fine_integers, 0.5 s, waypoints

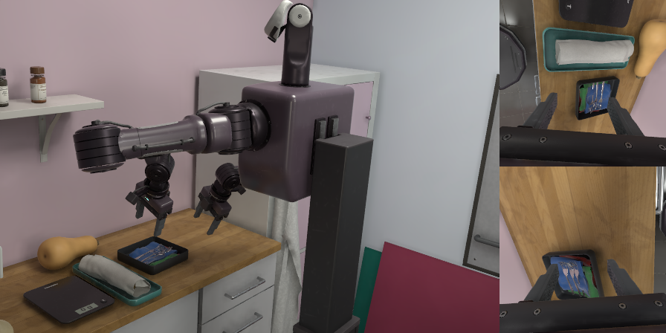R 427 -77 1021, 46 0 -89, -88 11 -46, 70. L 382 199 1109, 39 -15 -91, 92 2 39, 73. Base. Camera -739 1156 1708, 60 -75 -27, -77 -64 6
42661,-7676,102075,-18386,20418,-4462,7018,38229,19940,110882,19425,19282,2424,7283,0,0,0

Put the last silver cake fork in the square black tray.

41098,-11676,103245,-17567,20464,-4724,7818,37303,20844,111779,19414,19218,2652,8083,0,-3,-2
